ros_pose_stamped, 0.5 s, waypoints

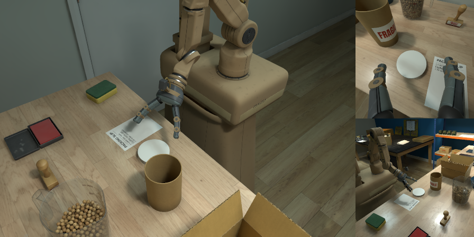R 108 -369 76, 30 -76 -58, -91 -41 6, 106, tips 0 -63 122, 10 63 123, -10 63 123. Camera 598 -696 627, -58 47 -66, 63 77 0
pose: {position: {x: 0.1082, y: -0.3693, z: 0.0764}, orientation: {x: 0.754, y: -0.471, z: 0.369, w: 0.271}}
gripper: {position: 0.1059}
thumb: {thumb_x: 0.0000, thumb_y: -0.0635, thumb_z: 0.1223}
index: {index_x: 0.0097, index_y: 0.0625, index_z: 0.1232}
middle: {middle_x: -0.0097, middle_y: 0.0625, middle_z: 0.1232}

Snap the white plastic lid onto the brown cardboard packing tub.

pose: {position: {x: 0.1164, y: -0.3699, z: 0.0634}, orientation: {x: 0.765, y: -0.448, z: 0.375, w: 0.271}}
thumb: {thumb_x: 0.0000, thumb_y: -0.0634, thumb_z: 0.1223}
index: {index_x: 0.0097, index_y: 0.0623, index_z: 0.1233}
middle: {middle_x: -0.0097, middle_y: 0.0623, middle_z: 0.1233}
